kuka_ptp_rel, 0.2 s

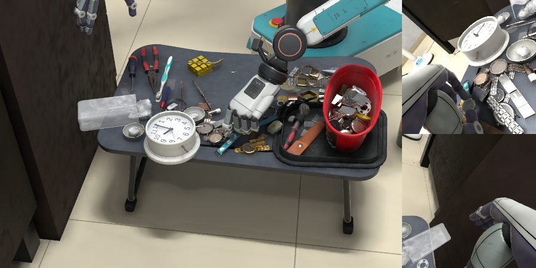R joints 97 14 -124 86 -143 55 -75, 624 2 232, 0 0 -100, 100 0 0, 93, tips 15 -10 122, 21 103 119, 4 105 123, -13 105 119, -28 101 98. L joints 13 35 -33 81 -2 -30 51, 472 281 25, 2 0 -100, -100 -6 -2, 1, tips 18 -33 104, 18 -65 104, 7 -33 77, -8 -29 70, -16 -30 60. Torso joints 158. Camera 1130 1099 984, -41 -61 -68, -81 58 -4

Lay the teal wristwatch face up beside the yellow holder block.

R: PTP_REL {A1 -0.07, A2 -0.03, A3 -0.01, A4 -0.08, A5 -0.02, A6 -0.04, A7 0.00}
L: PTP_REL {A1 -0.95, A2 4.05, A3 -0.29, A4 7.53, A5 2.15, A6 -4.70, A7 1.08}
L: GRIP(0.0)
L: SET_index({index_x 0.1, index_y 0.5, index_z 0.9})
L: SET_middle({middle_x 0.0, middle_y 0.5, middle_z -2.5})
L: SET_ring({ring_x 0.1, ring_y 0.7, ring_z -2.2})
